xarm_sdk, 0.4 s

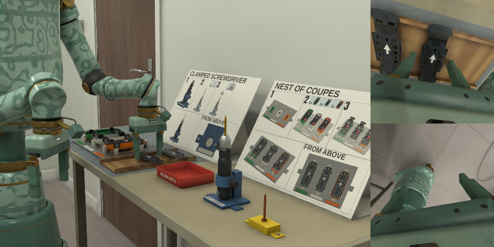R 309 -279 66, -1 0 -100, 0 -100 0, 110. L 384 172 29, 0 0 -100, -68 -73 0, 68. Base. Camera 875 -1180 406, -26 95 -19, 96 26 0
right.set_servo_cartesian([308.8, -278.6, 66.5, -179.9, 0.5, 0.0])
right.set_gripper_position(850)
left.set_servo_cartesian([384.1, 171.6, 28.6, -179.9, 0.1, -43.1])
left.set_gripper_position(522)
base.move(0.0, 0.0, 0.0)

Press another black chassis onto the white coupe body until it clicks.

right.set_servo_cartesian([308.6, -278.5, 66.4, -179.8, 0.5, 0.0])
left.set_servo_cartesian([383.4, 171.3, 27.3, -179.9, 0.1, -43.1])
left.set_gripper_position(336)
